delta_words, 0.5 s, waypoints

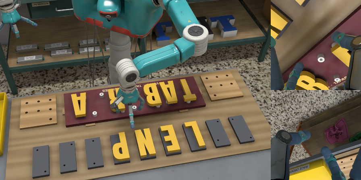R -545 934 1241, 1 100 -3, 51 -3 -86, 30, tips 0 -21 123, 96 0 108, 0 22 123, -96 0 108. L -25 1024 863, 1 100 1, -98 1 -18, 70, tips 0 42 123, 92 0 112, 0 -42 123, -95 0 110. Base. Camera 1115, 0 73 69, 100 0 0

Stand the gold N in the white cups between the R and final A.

R right 0 open 1t500500500i500500500m500500500r500500500 L right 64 down 7 near 115 tipnear 1 ccw 1 open 1t500500500i504500497m500500500r499500499 B500500500
